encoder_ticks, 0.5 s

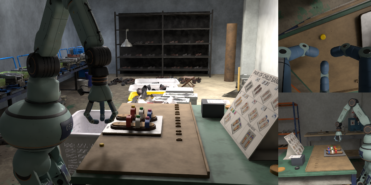R joints 38 20 121 7 34 -84, 323 -251 966, 1 0 -100, 75 66 1, 26, tips 0 -21 132, 18 11 133, -18 10 132. Torso joints 309. Base. Camera 593 -1249 1299, -12 97 -21, 99 12 -1
2475,2281,3425,2124,2434,1093,26,0,-21,132,18,11,133,-18,10,132,309,0,0,2048

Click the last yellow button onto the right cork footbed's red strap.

2473,2380,3431,2135,2331,1081,27,0,-21,132,19,11,133,-19,10,132,309,0,0,2048
